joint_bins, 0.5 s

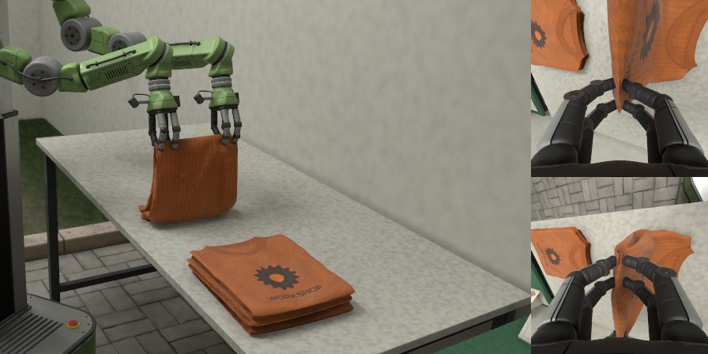R joints -28 10 48 54 115 128 14, 584 -24 245, 27 -21 -94, -74 57 -35, 5, tips 18 -9 147, 18 12 145, -18 10 146, -18 -11 147. L joints -2 26 45 31 44 -103 -3, 702 126 245, 27 -21 -94, -74 58 -35, 3, tips 18 7 146, 18 -12 146, -18 -8 147, -18 11 146. Torso joints 841. Base. Camera 1403 -1495 775, -31 89 -34, 93 36 8

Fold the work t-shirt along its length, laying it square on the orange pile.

119 118 134 134 121 136 130 0 128 128 128 128 128 128 128 128 128 128 128 128 133 105 146 139 134 117 130 0 128 128 128 128 128 128 128 128 128 128 128 128 128 143 117 128
